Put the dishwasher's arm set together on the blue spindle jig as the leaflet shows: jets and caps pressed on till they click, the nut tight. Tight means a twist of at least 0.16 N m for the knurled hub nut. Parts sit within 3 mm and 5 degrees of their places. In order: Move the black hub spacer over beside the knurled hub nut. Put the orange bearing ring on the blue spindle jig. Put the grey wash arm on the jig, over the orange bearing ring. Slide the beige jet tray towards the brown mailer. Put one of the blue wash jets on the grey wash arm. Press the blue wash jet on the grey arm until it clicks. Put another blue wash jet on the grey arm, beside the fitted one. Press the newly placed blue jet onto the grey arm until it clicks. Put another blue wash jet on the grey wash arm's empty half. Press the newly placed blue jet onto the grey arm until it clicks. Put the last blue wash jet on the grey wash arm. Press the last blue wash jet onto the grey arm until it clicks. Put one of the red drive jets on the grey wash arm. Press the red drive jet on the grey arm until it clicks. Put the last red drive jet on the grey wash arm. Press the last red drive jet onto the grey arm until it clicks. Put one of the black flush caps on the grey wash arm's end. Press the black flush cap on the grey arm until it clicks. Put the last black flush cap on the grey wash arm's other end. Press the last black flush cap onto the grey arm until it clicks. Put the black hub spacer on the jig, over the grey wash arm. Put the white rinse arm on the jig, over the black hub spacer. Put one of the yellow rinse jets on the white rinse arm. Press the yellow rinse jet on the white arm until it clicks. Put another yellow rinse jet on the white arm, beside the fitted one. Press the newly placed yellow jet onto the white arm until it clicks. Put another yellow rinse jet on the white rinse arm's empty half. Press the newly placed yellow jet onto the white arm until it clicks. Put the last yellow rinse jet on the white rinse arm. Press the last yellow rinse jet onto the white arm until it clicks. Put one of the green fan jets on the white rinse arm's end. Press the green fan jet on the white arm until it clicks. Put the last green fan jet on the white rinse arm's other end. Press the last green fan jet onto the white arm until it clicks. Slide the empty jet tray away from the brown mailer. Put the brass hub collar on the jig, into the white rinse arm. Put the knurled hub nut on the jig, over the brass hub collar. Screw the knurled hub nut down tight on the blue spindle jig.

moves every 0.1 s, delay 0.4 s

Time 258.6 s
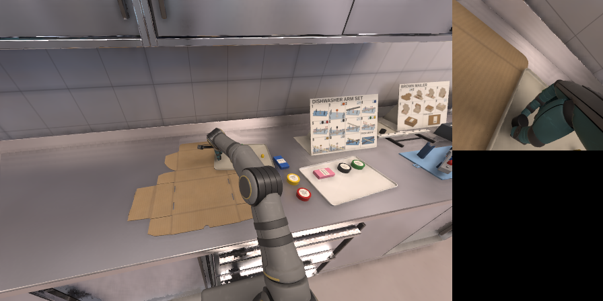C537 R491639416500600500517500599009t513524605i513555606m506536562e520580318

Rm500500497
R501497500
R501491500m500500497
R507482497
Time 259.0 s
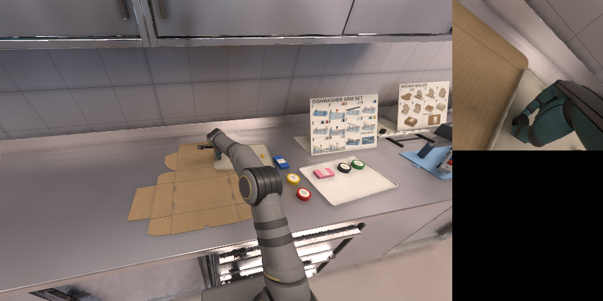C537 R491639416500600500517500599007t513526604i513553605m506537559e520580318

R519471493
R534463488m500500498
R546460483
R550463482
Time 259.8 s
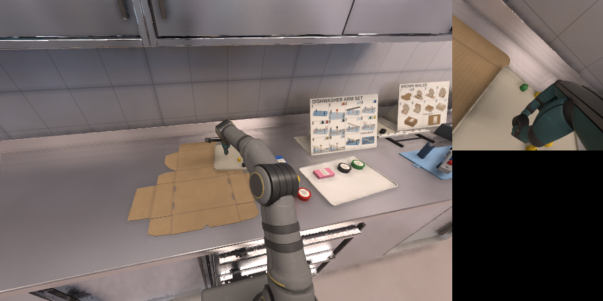C537 R502626412499600501517499599007t513526604i513553605m506537554e526573312

R502498499499500500500
hold
hold
hold
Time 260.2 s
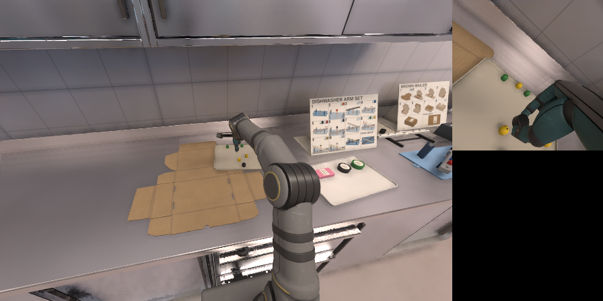C537 R513619408499600500517500599007t513526604i513553605m506538553e532566305

B499497500
B497491500
B496484500
B494477500
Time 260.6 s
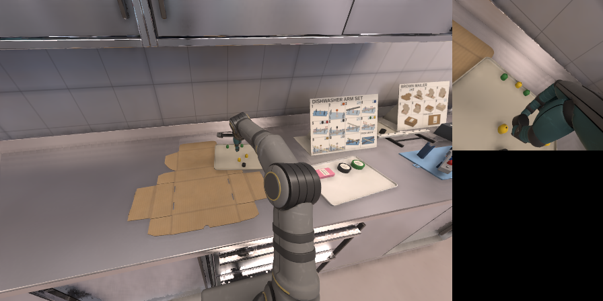C537 R513619407499600500517500599007t513526604i513553605m506538553e532566305

B492471500
B490465500
B489459500
B487453500
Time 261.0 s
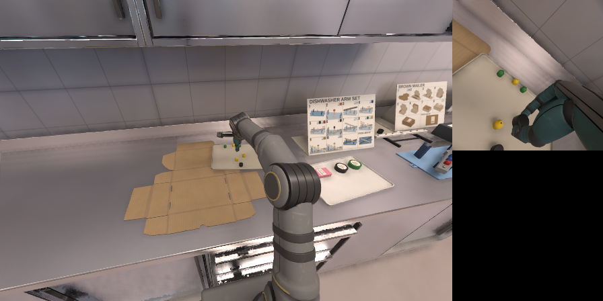C537 R513619407499600500517500599007t513526604i513553605m506538553e532566305

B486448500
B485444500
B484440500
B483437500
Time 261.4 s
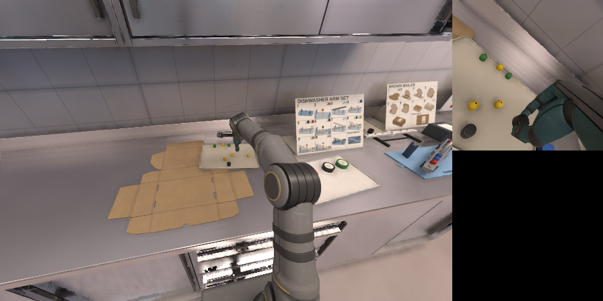C537 R513619407499600500517500599007t513526604i513553605m506538553e529566306

B482434500
B481432500
B481430500
B481430500
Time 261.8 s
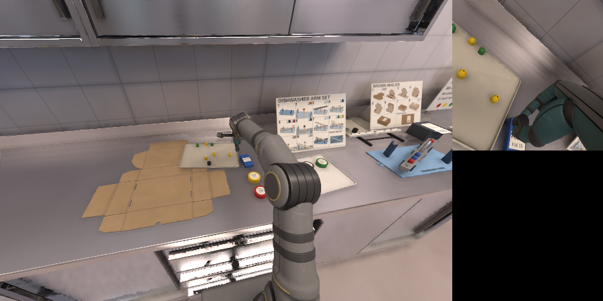C537 R513619407499600500517500599007t513526604i513553605m506538553e528566306

B480430500
B480430500
B481431500
B482433500
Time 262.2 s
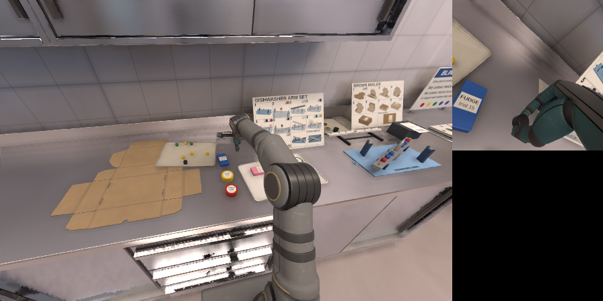C537 R513619407499600500517500599007t513526604i513553605m506538553e528566306

B483435500
B483438500
B484442500
B485446500
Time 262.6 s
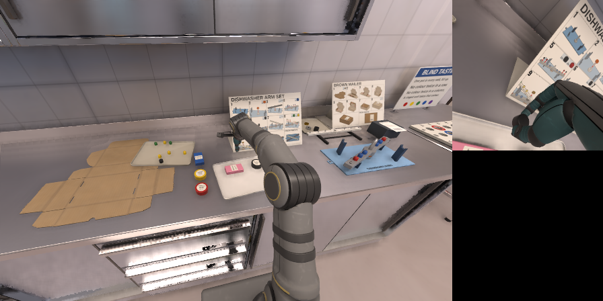C537 R513619407499600500517500599007t513526604i513553605m506538553e531566305

B487451500
B488456500
B490462500
B491468500
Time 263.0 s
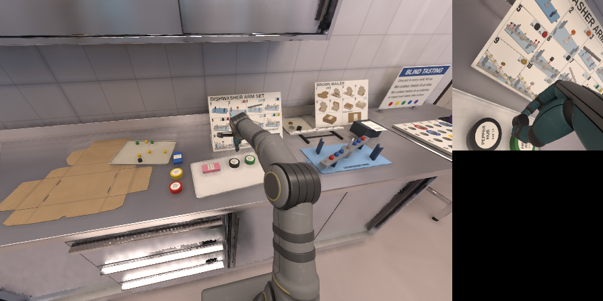C537 R513619407499600500517500599007t513526604i513553605m506538553e531566306

B493474500
Rt502512497 B494480500
B496487500
B498493500
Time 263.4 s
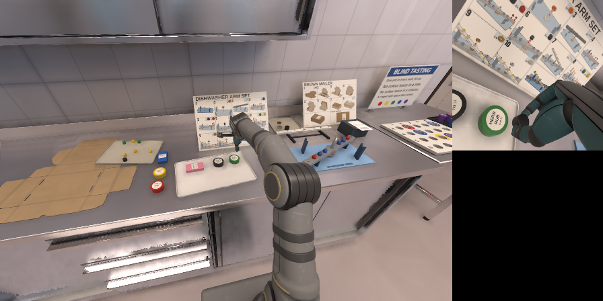C537 R513619407499600500517500599007t513526604i513553605m506538553e531566305

hold
Rt501511497i501491498
Rt501510497
Rt501509497i501492498
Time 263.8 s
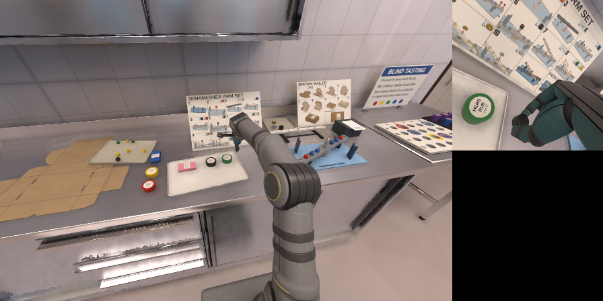C537 R513619407499600500517500599007t513526605i513553605m506538553e531566306

Rt500507498i501493498
Rt500505498i501494498m500500501
Rt500505499m500500502
Rt500506498
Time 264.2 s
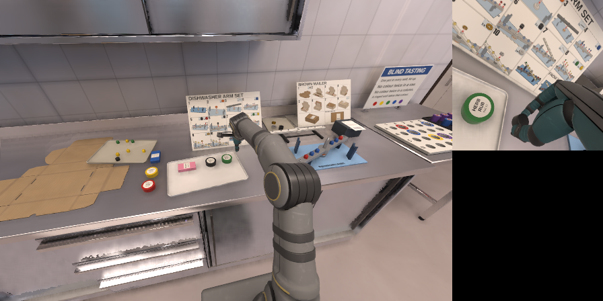C537 R513619407499600500517500599007t514526604i513553606m506538553e532566305

Rt500510498i501491498
Rt501514496i502489497m500500499
Ri502488496
Rt501511497i502489497
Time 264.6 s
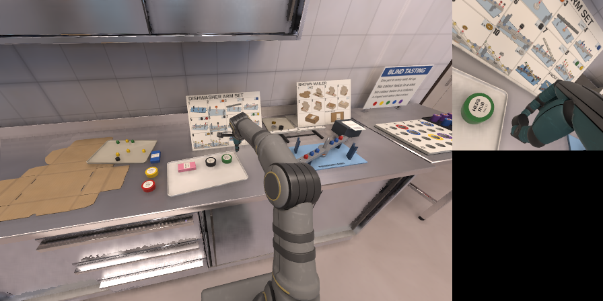C537 R513619407499600500517500599008t514525604i513553605m506538554e532566306

Rt500509497i501490497
R511500499500502500500i501491498
R525500496500504500500t500508498i501492498
R544500494500507500500
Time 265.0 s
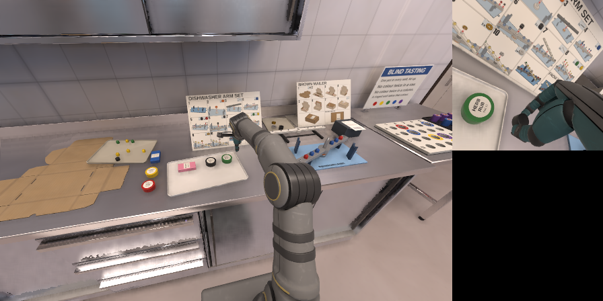C537 R513619407499600500517500599007t513526604i513553605m506538553e532566305

R558501491500511500500t500507498i501492498
R567501490500514500500i501493498
R571501490500517500500t500506498i501494498m500500501
R572501490500518500500t500505499
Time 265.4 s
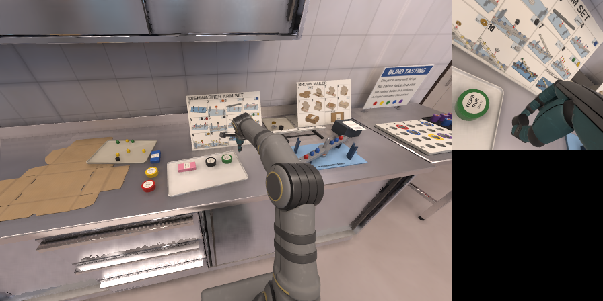C537 R518619407499600500519500598007t513526604i513554606m506538553e532565305

R572501490499518499500t501506498m500500502
R572501489499518499500t501510497i502491497m500500501
R572501489500518499500t501513496i502488496m499500500
R572501489500518500500m500500499
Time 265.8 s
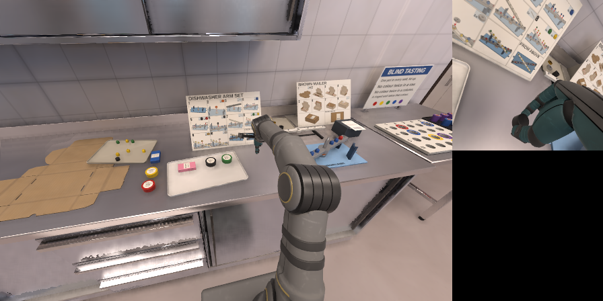C537 R540619404499600500535500594008t513526604i513553605m506538554e537563300

R572501489500517500500m500500498
R566501490500514500500
R556501492500510499500
R538501495500506499500
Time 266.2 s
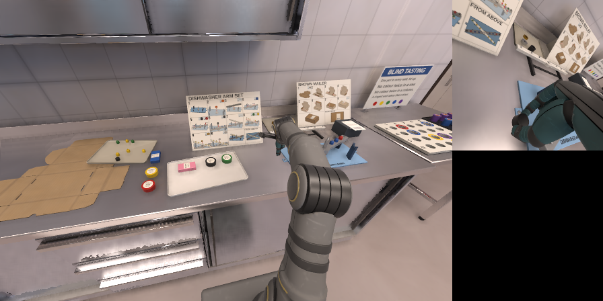C537 R564619400500600500554500584007t513526604i513553605m505537555e541562299

R520500497
hold
hold
hold
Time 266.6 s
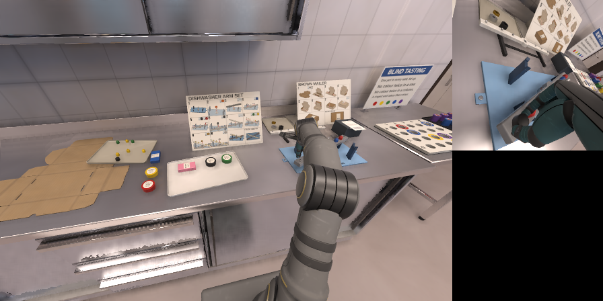C537 R585620397500600500566500575007t513526604i513553605m506537553e546564300

R498508503
R496515505
R496520505499500500500
R498519503
R499513501
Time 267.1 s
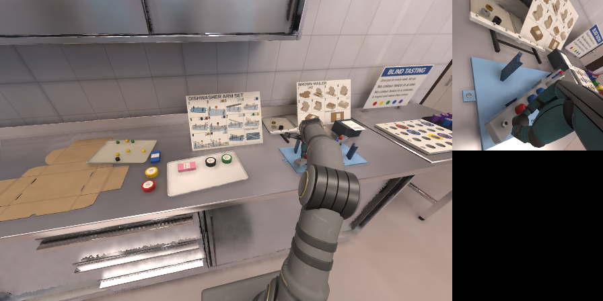C537 R588620396500600500567500574007t513526604i513553605m506537553e547565301

hold
hold
hold
hold
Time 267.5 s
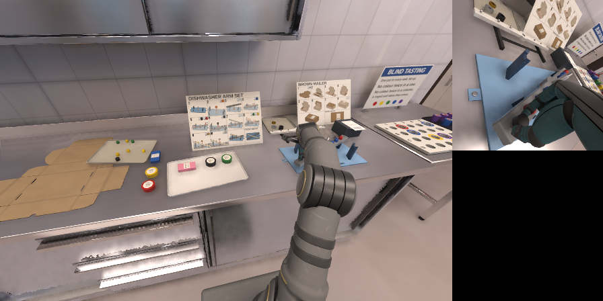C537 R587625397500600499567501574007t513526604i513553605m506537553e547566303

Rt501507499i501494499
R501500501t501500500i500499500
Rt500499500i500501500
R501499500t500498500i500501500
R500492500t499498500i500502500
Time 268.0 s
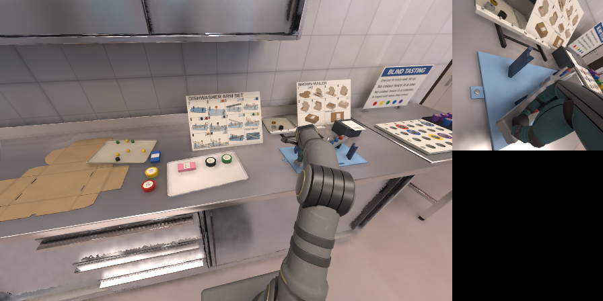C537 R587627397500600499568501574007t513526604i513553605m506537553e547566303

R500486500501500500500t500498500i500503500
R500487500t500497500i500503500
R500492500t499504500i500497500m499499510
Rt499506500i500495500
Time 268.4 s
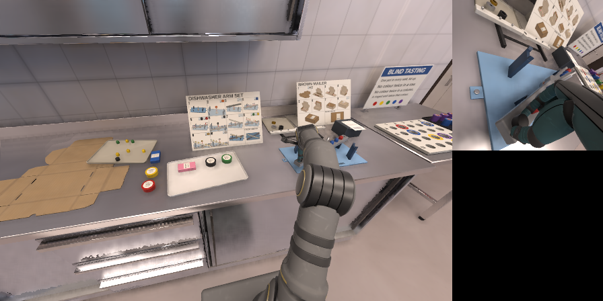C537 R587627397500600499567501574010t513523605i513555605m506537553e547566303

hold
Rt500505500i500494500m500501503
Rt500505500i500495500
Rt500503500
